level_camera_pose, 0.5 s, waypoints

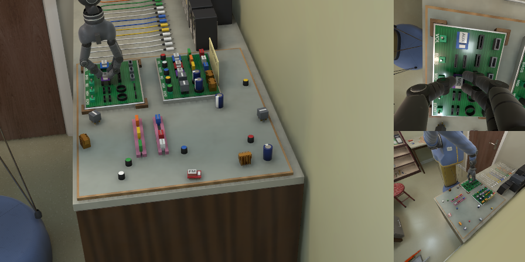R -316 1046 1757, 5 100 1, 98 -6 19, 12, tips 0 -18 176, 15 16 178, -15 16 178. Base. Camera 1112, -2 59 81, 100 3 0
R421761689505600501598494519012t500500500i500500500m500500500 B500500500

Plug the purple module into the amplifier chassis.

R421765689508600502598492520000t500508497i500493498m500494498 B500501500
